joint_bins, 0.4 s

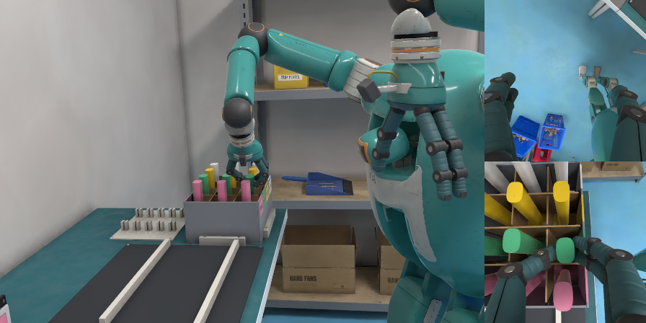R joints 120 68 -120 119 103 -89 -88, 343 -326 144, -26 -48 -84, -88 47 1, 18, tips 0 -18 145, 12 17 146, -12 17 146. L joints 90 99 -52 115 -66 104 -47, 359 357 316, 0 0 -100, 0 -100 0, 126, tips 0 75 145, 12 -74 147, -12 -74 147. Torso joints 468. Base. Camera 785 900 497, -32 -92 -23, -94 34 -5

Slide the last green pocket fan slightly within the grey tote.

131 146 129 135 125 133 123 6 128 128 128 128 128 128 128 128 128 128 128 128 128 128 128 128 255 128 128 128 128 128 128 128 128 128 128 128 128 128
